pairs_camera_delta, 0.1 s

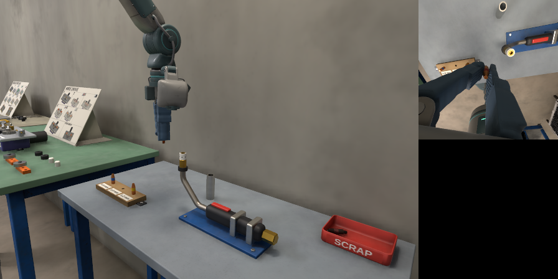R -127 -10 734, -2 97 22, 38 21 -90, 10. Camera 369, 2 -97 -22

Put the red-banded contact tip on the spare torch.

position x=+41 y=-6 z=-22 rotation rx=-0.5 ry=-1.0 rz=-0.5 grip=-10
